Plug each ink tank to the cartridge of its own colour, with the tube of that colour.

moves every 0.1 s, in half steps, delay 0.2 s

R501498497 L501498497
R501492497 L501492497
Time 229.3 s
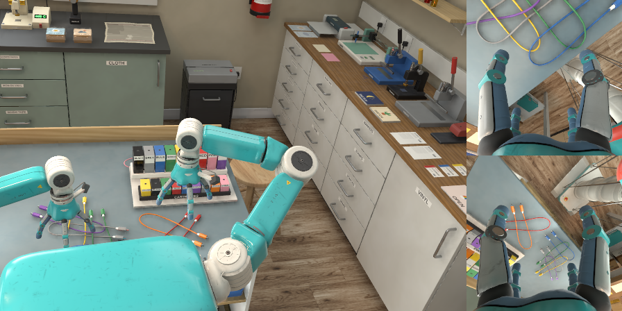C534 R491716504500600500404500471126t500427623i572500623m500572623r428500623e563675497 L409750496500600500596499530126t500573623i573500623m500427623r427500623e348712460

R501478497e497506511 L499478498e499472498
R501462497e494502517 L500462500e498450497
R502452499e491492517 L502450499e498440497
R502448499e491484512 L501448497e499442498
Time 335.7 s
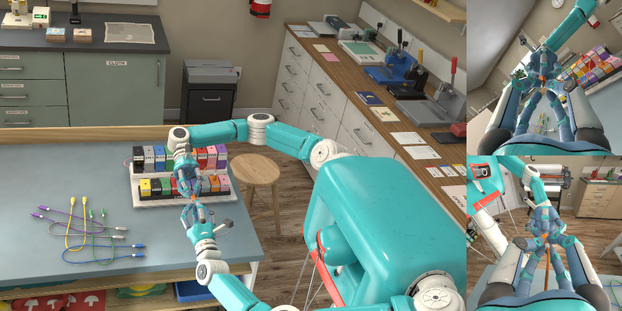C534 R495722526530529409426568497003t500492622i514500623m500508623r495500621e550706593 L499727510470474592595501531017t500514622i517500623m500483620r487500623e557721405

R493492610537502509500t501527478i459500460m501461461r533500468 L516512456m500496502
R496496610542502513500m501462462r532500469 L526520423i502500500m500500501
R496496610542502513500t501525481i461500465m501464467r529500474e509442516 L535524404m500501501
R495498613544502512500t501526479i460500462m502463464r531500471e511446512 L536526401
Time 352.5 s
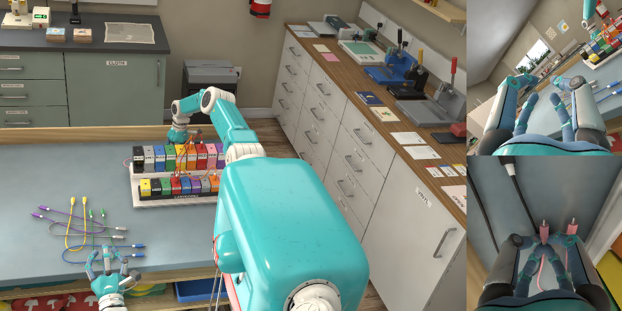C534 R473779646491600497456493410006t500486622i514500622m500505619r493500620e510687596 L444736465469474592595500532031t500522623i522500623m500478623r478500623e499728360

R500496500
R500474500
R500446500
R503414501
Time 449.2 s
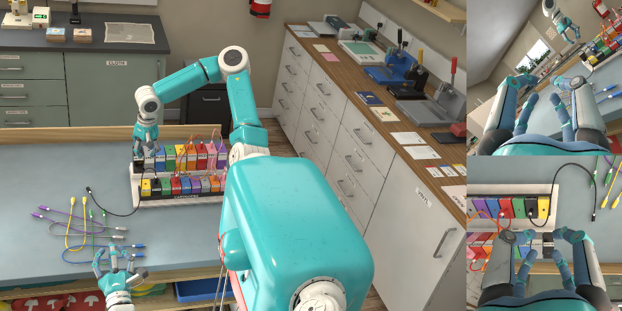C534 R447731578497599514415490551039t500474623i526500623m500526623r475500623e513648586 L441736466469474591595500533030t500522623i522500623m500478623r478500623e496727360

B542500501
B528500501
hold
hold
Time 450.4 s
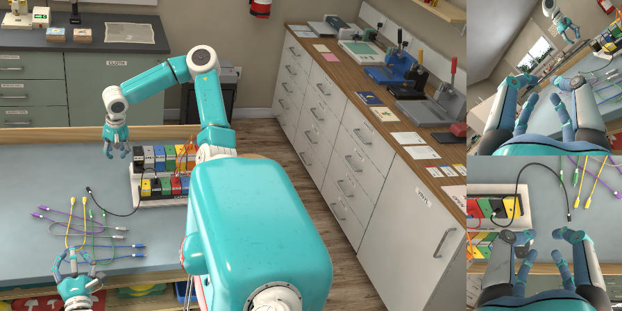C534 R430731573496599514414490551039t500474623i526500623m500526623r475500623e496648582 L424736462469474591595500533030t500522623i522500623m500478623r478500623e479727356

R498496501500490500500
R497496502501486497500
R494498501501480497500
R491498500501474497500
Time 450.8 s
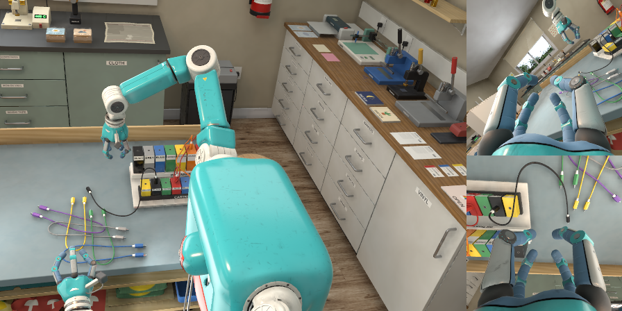C534 R429731573496599514411490545039t500474623i526500623m500526623r475500623e495649582 L424736462469474591595500533030t500522623i522500623m500478623r478500623e479727356

R491496500501468497500
R489494501500464496500
R488496502502460495500
R485496502502456495500
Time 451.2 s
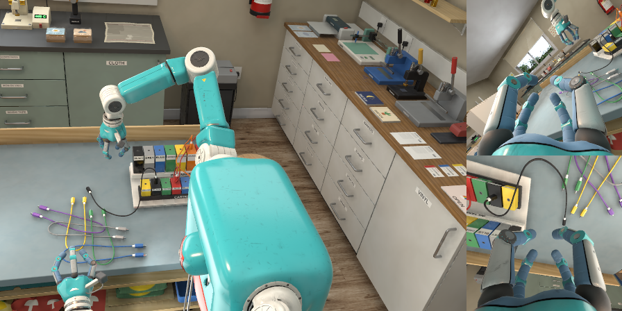C534 R426731574496599513402493519039t500474623i526500623m500526623r475500623e494651584 L424736461468474591595500533030t500522623i522500623m500478623r478500623e479727356

R485496502502454495500
R485496502502450495500
R485494502502444495500
R485494502502442495500
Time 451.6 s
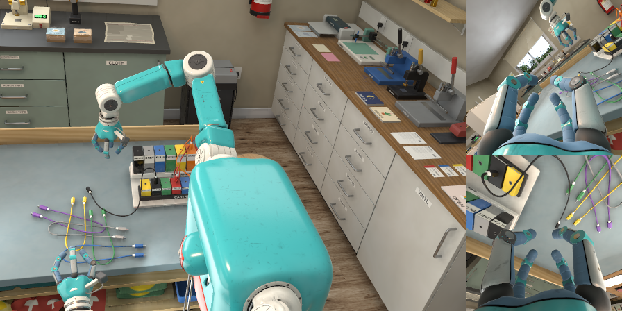C534 R423731574495599513401497488039t500474623i526500623m500526623r475500623e492656585 L424736461468474591595500533030t500522623i522500623m500478623r478500623e479727356

R482496501503440494500
R480496502503438494500
R483496503502436492500
R483496503502434492500
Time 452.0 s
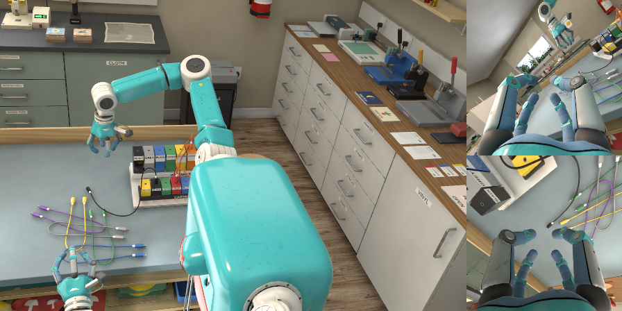C534 R418730574494599512420503440039t500474623i526500623m500526623r475500623e490660587 L424736462468474591595500533030t500522623i522500623m500478623r478500623e479727356

R483496503502432492500
R483496503502432492500
R483496503501432493500
R485498502501432493500
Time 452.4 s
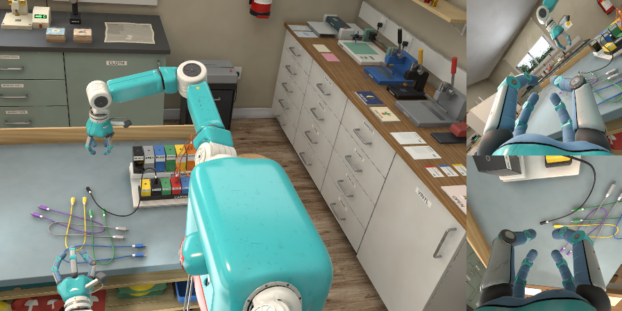C534 R414730575494599511459508409039t500474623i526500623m500526623r475500623e487666588 L424736462468474591595500533030t500522623i522500623m500478623r478500623e479727356

R488498502501432493500
R488498502502432495500e488526502
R488498502502432495500e489534504
R488500502501434493500e488530502
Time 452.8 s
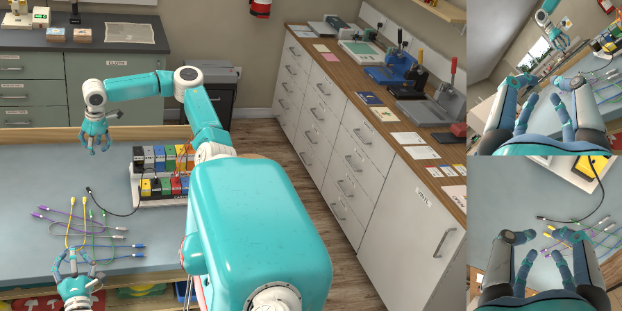C534 R411730575494599508510509401039t500474623i526500623m500526623r475500623e485671589 L424736461468474591595500533030t500522623i522500623m500478623r478500623e479727356

R489500501501438493500e486522499
R489500501499440494500e488526500
R492502502499442494500
R494502501500444496500
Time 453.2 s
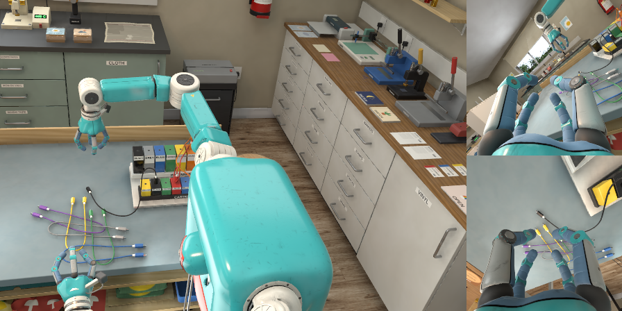C534 R408730575496600506549507413039t500474623i526500623m500526623r475500623e482677589 L424736461468474591595500533030t500522623i522500623m500478623r478500623e479727356

R494500501498446497500
R494502501498450497500e490522499
R496502500498454497500
R497502499498458497500
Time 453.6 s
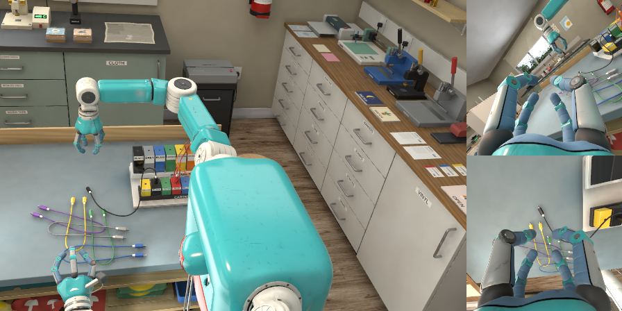C534 R407731576497600503582504443039t500474623i526500623m500526623r475500623e479681589 L424736461468474591595500533030t500522623i522500623m500478623r478500623e479727356

R496500500498462497500
R498502501498466497500e492520498
R498502501497472499500
R500500500497478499500
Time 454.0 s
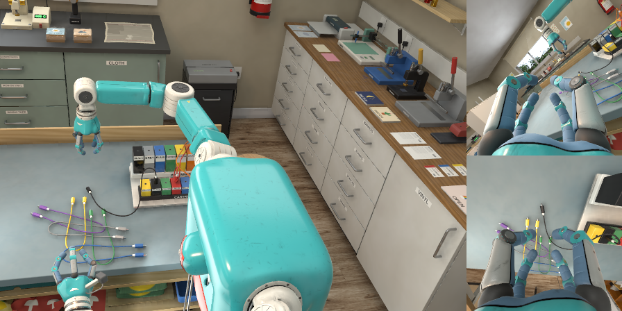C534 R406732576499600502594501465039t500474623i526500623m500526623r475500623e478685588 L424736461468474591595500533030t500522623i522500623m500478623r478500623e479727356

R500498500499482498500
R500498500499486498500
R500498500500490500500
R502498499500494500500
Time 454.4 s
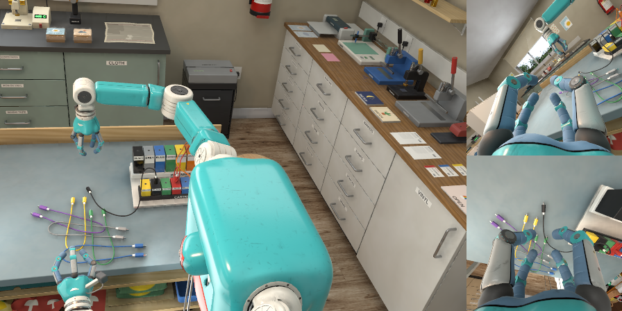C534 R405732576500600500598500480039t500474623i526500623m500526623r475500623e477686588 L424736461468474591595500533030t500522623i522500623m500478623r478500623e479727356

hold
hold
R501498502
hold
R502506499
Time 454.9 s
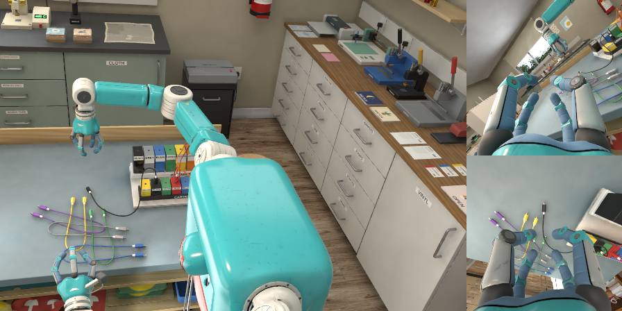C534 R405733575500600500598500481039t500474623i526500623m500526623r475500623e477686588 L424736461468474591595500533030t500522623i522500623m500478623r478500623e479727356

R502526499
R502554499
R503584498
R503600498
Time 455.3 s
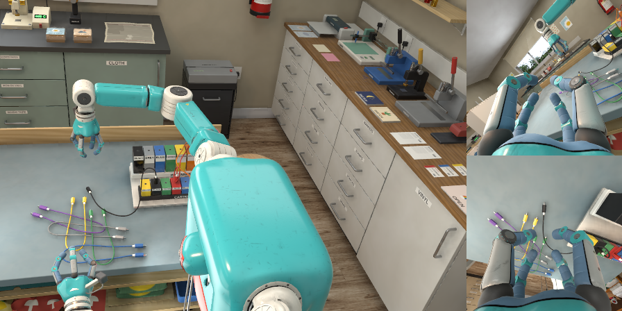C534 R405737575500600500598500481039t500474623i526500623m500526623r475500623e477689588 L424736461468474591595500533030t500522623i522500623m500478623r478500623e479727356

R504598500
R504584500
R503560498
R502536499
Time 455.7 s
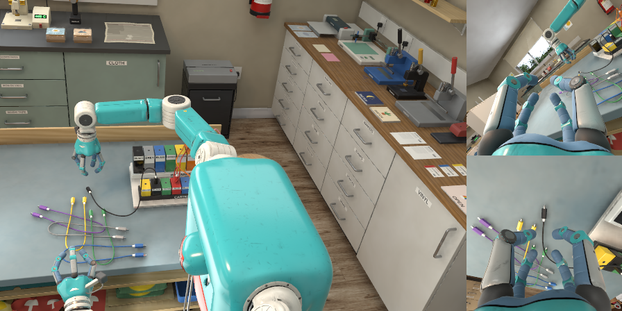C534 R406760575500600500598500481039t500474623i526500623m500526623r475500623e477698587 L424736462468474591595500533030t500522623i522500623m500478623r478500623e479727356

hold
R500500500
hold
hold
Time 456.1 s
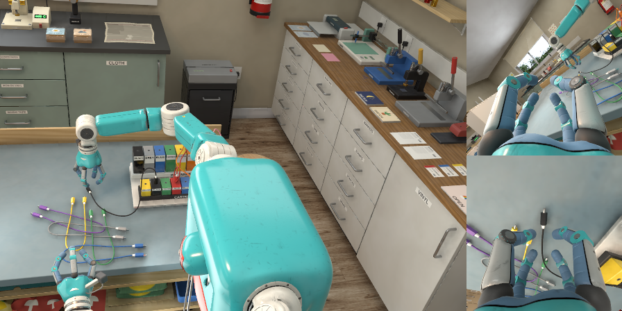C534 R406765575500600500598500481039t500474623i526500623m500526623r475500623e477701587 L424736461468474591595500533030t500522623i522500623m500478623r478500623e479727356

R501514502490504499500
R499532503481508499500
R499548503486506499500
R501556502492502498500
R501546502
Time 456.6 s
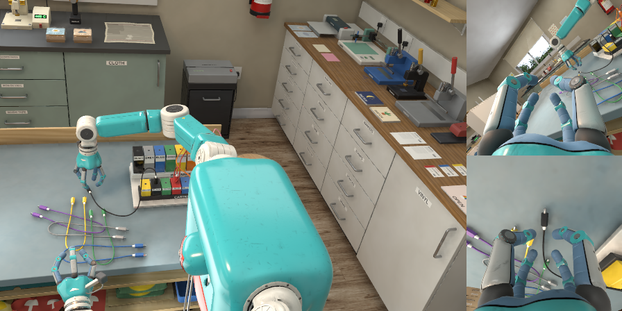C534 R406772575501600491597497478039t500474623i526500623m500526623r475500623e477706586 L424736462468474591595500533030t500522623i522500623m500478623r478500623e479727356

R501532502498500501500
R502514499
hold
R502502499
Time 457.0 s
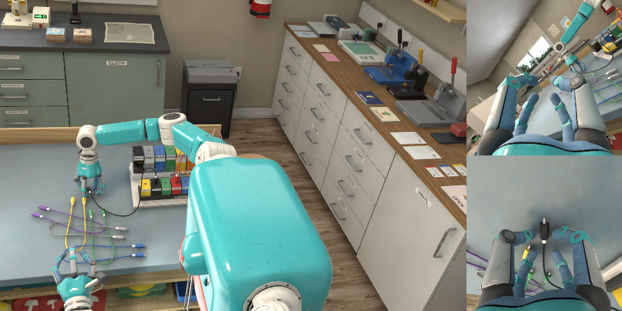C534 R406779575501599489597497478039t500474623i525500623m500526623r475500623e476710584 L424736461468474591595500533030t500522623i522500623m500478623r478500623e479727356

hold
Ri501500501
hold
R502500499500502500500i502500501
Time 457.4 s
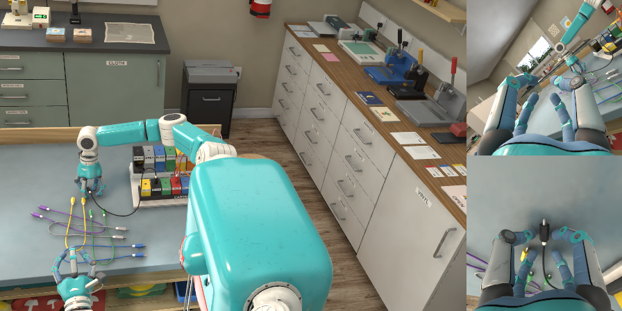C534 R406779575501599489597497478039t500474623i525500622m500526623r475500623e476710584 L424736461468474591595500533030t500522623i522500623m500478623r478500623e479727356

R502498499t500504500i498500501m500496500r504500500
Rt500512500i489500501m500489500r512500500
Rt500512500m500489500r512500500
R504500500t500506500i491500500m500491500r506500500
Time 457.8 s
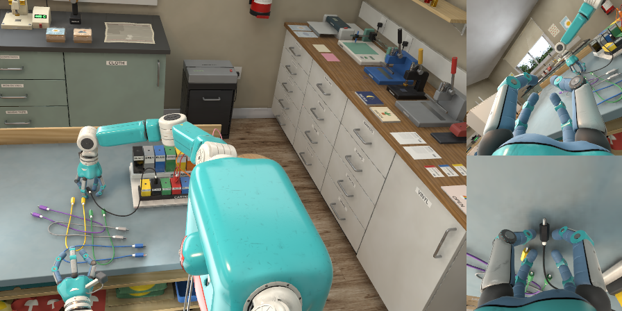C534 R406779575501599490597497477035t500476623i525500623m500525623r476500623e476710584 L424736461468474591595500533030t500522623i522500623m500478623r478500623e479727356

Rt500504498i494500497m500494497r506500497
Rt500507496i489500494m500490495r510500494
Rt500511493i485500491m500487492r514500491
Rt500510494m500490494r511500494
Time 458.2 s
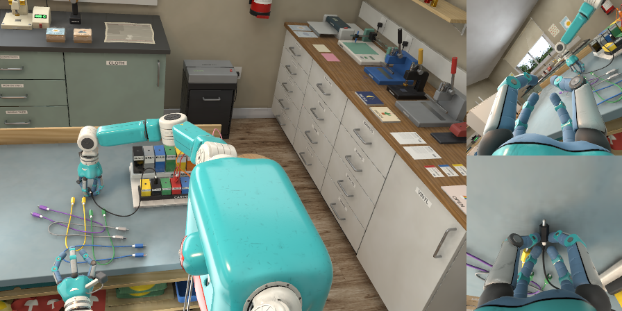C534 R406779575501599490597497477016t500484623i516500623m500514622r487500622e476710585 L424736461468474591595500533030t500522623i522500623m500478623r478500623e479727356

Rt500509496i487500494m500495498r505500498
R500496500t500507497i490500495m500499500r502500500
hold
hold
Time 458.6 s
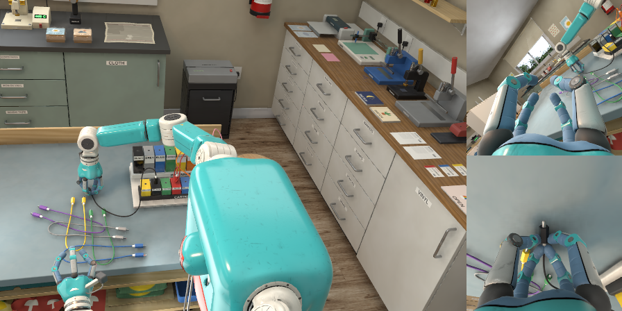C534 R406779575501599489597497477008t500485622i515500622m500507618r493500619e476710585 L424736462468474591595500533030t500522623i522500623m500478623r478500623e479727356

Ri489500495r503500499
hold
R503482501
R502458499500502500500
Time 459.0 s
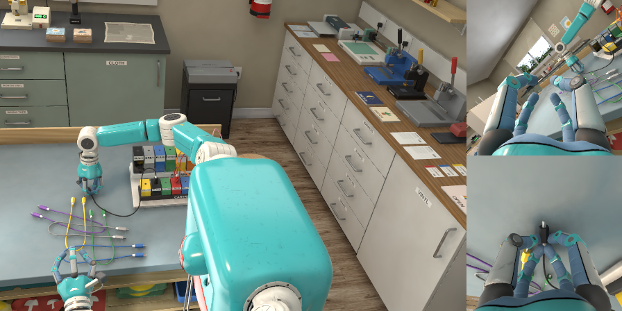C534 R406779575501599489597497477008t500485622i515500622m500507619r493500619e476710585 L424736461468474591595500533030t500522623i522500623m500478623r478500623e479727356

R502432492502514499500
R503414480502532496500
R504420470502552495500
R505440460503566494500
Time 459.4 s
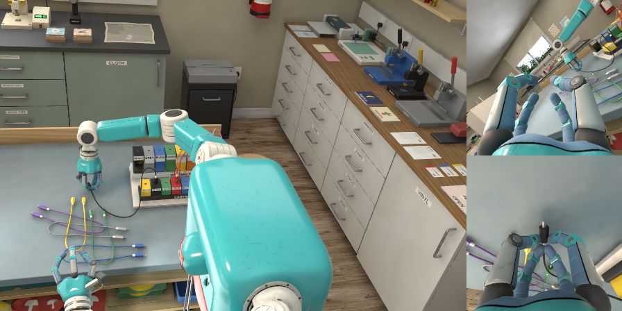C534 R406769574501600490595496469009t500485622i515500622m500508619r493500619e477703587 L424736462468474591595500533030t500522623i522500623m500478623r478500623e479727356

R506458458506574494500
R505462456504576495500t500508497i488500495m500497499r504500498
R505460456504576495500t500509496i487500494m500496498r505500497
R507460455504576495500t500511495i485500493m500494497r507500496
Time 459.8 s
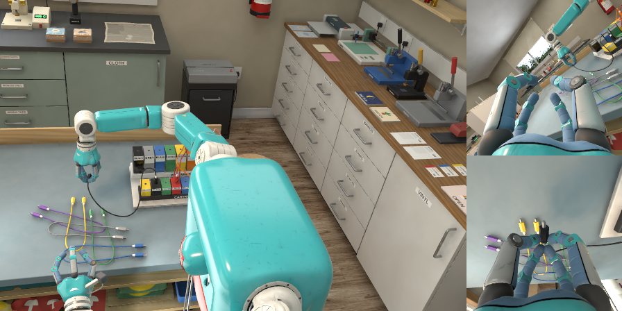C534 R407756564500600493564494423009t500485623i515500622m500508619r493500619e477699587 L424736461468474591595500533030t500522623i522500623m500478623r478500623e479727356

R505462456504576495500i484500491m500493496r508500495
R505464456503576498500i484500492
R505464456503576498500t500509495i486500493m500496497r505500497
R505462456503576498500t500505498i493500497m500502501r499500501
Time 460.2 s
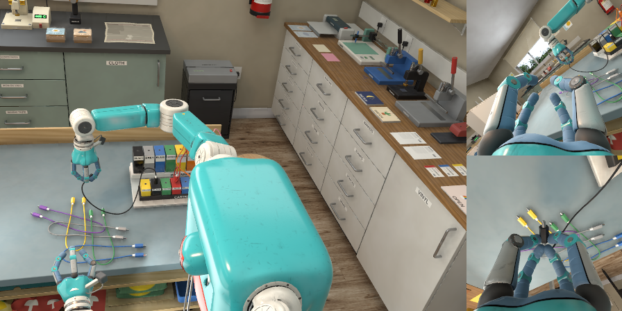C534 R408748554500600496512496401007t500486623i515500622m500507619r494500619e474698586 L424736462468474591595500533030t500522623i522500623m500478623r478500623e479727356

R507464455503576498500
R507466455503578498500
R506470453502578499500
R505476449503576501500t500507497i490500496m500498500r502500499e476490486
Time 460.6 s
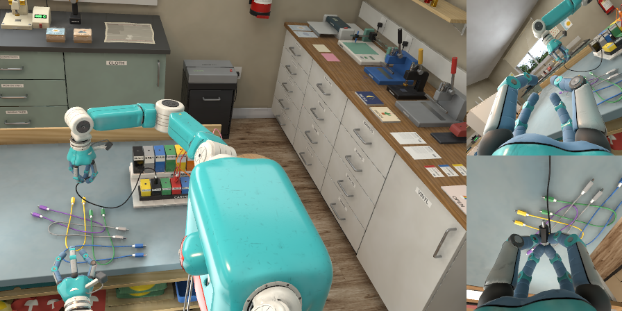C534 R408742546500600499463499407010t500485623i516500623m500509620r493500620e469698583 L424736462468474591595500533030t500522623i522500623m500478623r478500623e479727356

R506480446502576499500e475492484
R506482446500576500500e474490483
R508486445498576501500e473488481
R509484447500576500500e472490479
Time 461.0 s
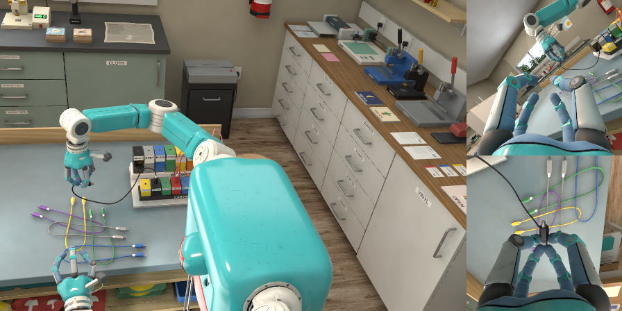C534 R409736533500600500415500448009t500486623i516500623m500508620r493500620e463696579 L424736461468474591595500533030t500522623i522500623m500478623r478500623e479727356

R508484445500578500500e471488477
R505484444498578501500e469490474
R505484449498574501500e473488476
R506486453500566500500e476490479
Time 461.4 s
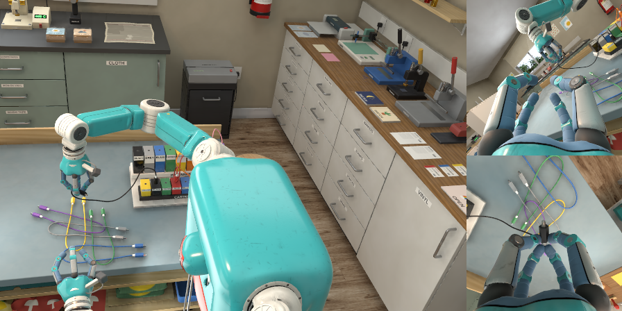C534 R411734522500600500400500495009t500486623i516500623m500508620r493500620e457694575 L424736461468474591595500533030t500522623i522500623m500478623r478500623e479727356

R506488462500554500500e480494481
R506492474500538500500
R504494486500522500500
R502494495
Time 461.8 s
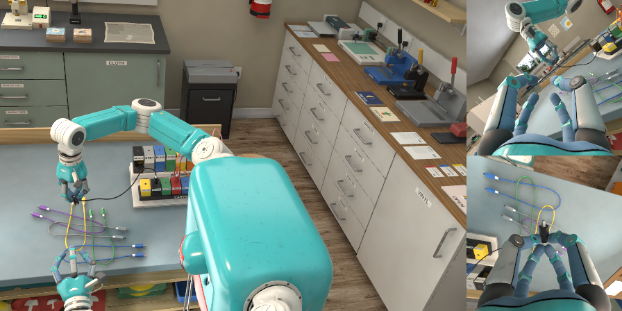C534 R411732512500600500409500542009t500486623i516500623m500508620r493500620e453692571 L424736461468474591595500533030t500522623i522500623m500478623r478500623e479727356

hold
hold
B499500500
B491500500
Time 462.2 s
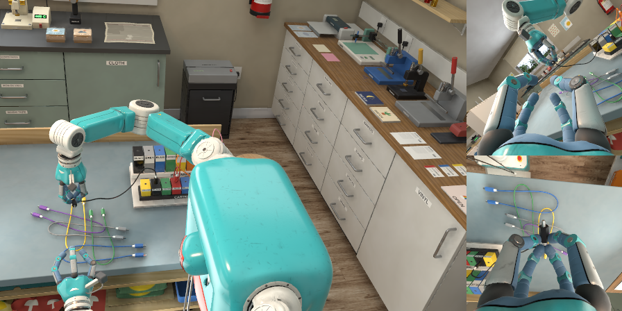C534 R411731511500600500411500545009t500486623i516500623m500508620r493500620e452693570 L424736462468474591595500533030t500522623i522500623m500478623r478500623e479727356

B476500500
B461500501
B451500502
B448499502
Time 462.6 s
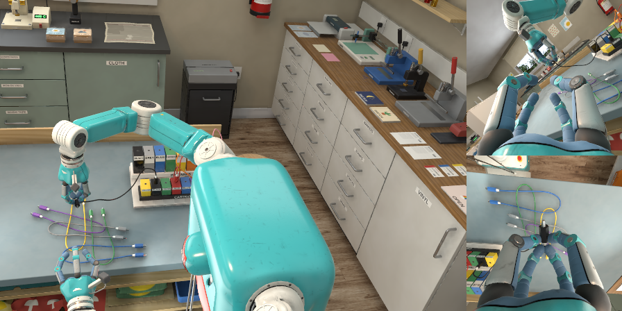C534 R421732514501600500411501545009t500486623i516500623m500508620r493500620e462692573 L433736464469474591595500532030t500522623i522500623m500478623r478500623e488727358

B451499502
B459499501
B471500501
B486500501
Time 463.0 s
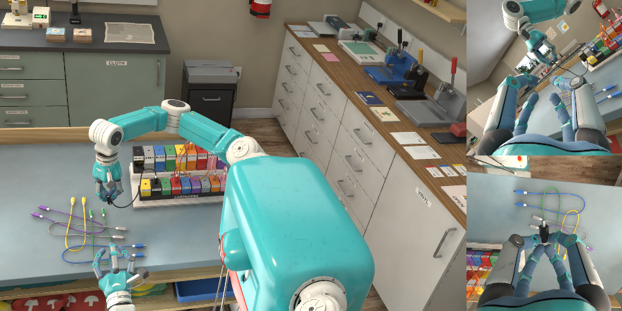C534 R439731518500600500411500545009t500486623i516500623m500508620r493500620e482693577 L452736468469474591595500532030t500522623i522500623m500478623r478500623e508727363

hold
hold
hold
hold
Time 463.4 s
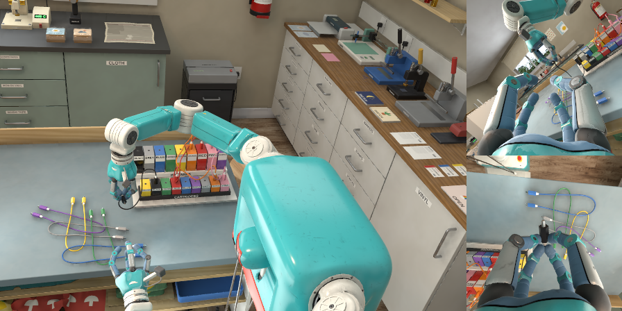C534 R444731519500600500411500545009t500486623i516500623m500508620r493500620e485693578 L457736469468474591595500533030t500522623i522500623m500478623r478500623e512727363

hold
hold
hold
hold
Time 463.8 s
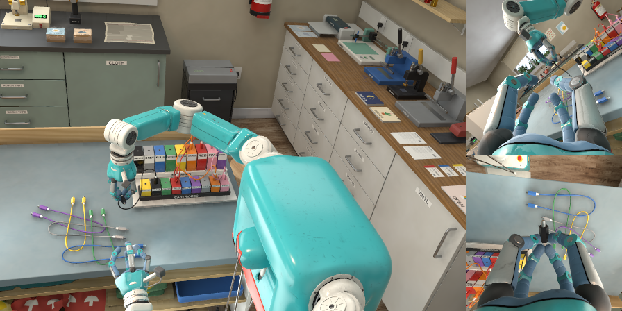C534 R444731519500600500411500545009t500486623i516500623m500508620r493500620e485693578 L457736469468474591594500533030t500522623i522500623m500478623r478500623e512727363

L497490523
R501494502503500501500 L485484547
R494482506511500503500t500506497i489501495m500498499e490478490 L475476578
R486466508520500507500e484462484 L468472598
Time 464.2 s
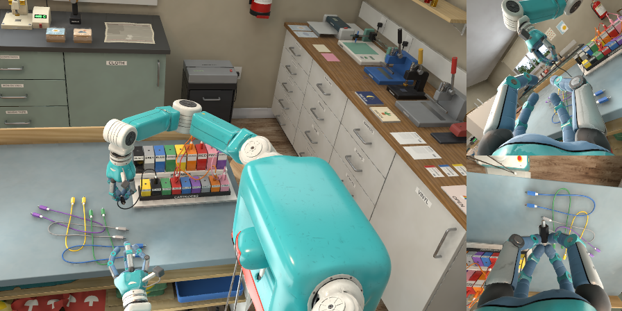C534 R444731519500600501411500545009t500486623i516500623m500508620r493500620e485692578 L455734474468474591595500533030t500522623i522500623m500478623r478500623e510727368

R481454504529498511500 L469470600
R482452496535498512500 L472472592
R494472485524500509500 L478480567
R505492476509500504500e491450484 L485484543
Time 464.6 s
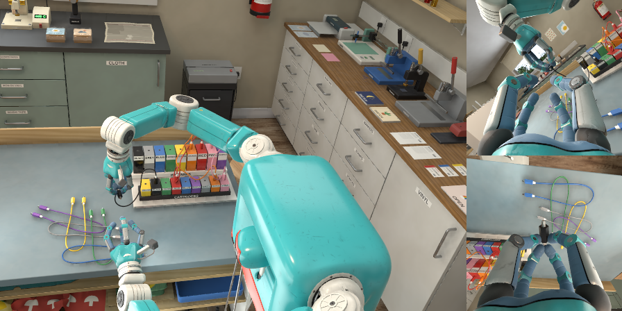C534 R441724521494598517411487543009t500486623i516500623m500508620r493500620e479686571 L449730493469474591595500532030t500522623i522500623m500478623r478500623e505722389

R509502483e498452492 L494492522500500500500
Re502480499
hold
hold
